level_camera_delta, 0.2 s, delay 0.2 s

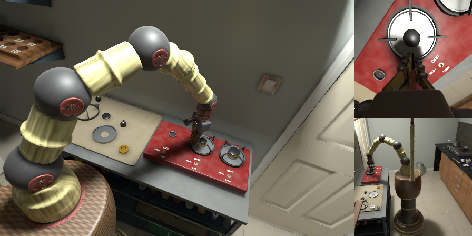R 206 794 685, 1 100 1, 44 1 -90, 4. Base. Camera 912, 10 68 73, 99 -14 0

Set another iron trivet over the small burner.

R500500500500500500514 B500500500
